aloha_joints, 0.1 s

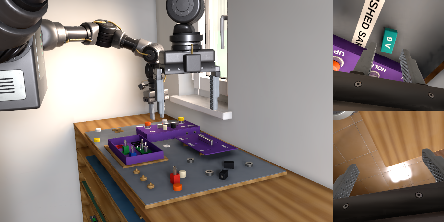R joints 132 50 -128 118 -75 21 -118, 449 -376 274, -1 0 -100, 100 0 -1, 110. L joints 94 42 -119 76 -65 9 58, 575 419 75, 0 0 -100, 92 39 0, 42. Torso joints 758. Base. Camera 209 -1072 420, 26 94 -21, 96 -27 -4
[1.642, 0.732, -2.073, 1.327, -1.142, 0.157, 1.014, 0.39, 2.297, 0.877, -2.234, 2.061, -1.304, 0.360, -2.059, 1.00, 0.758, 0.000, 0.000, 0.000]

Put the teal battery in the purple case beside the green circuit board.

[1.594, 0.722, -2.071, 1.297, -1.106, 0.140, 1.008, 0.39, 2.297, 0.877, -2.234, 2.062, -1.304, 0.360, -2.059, 1.00, 0.758, 0.000, 0.000, 0.000]
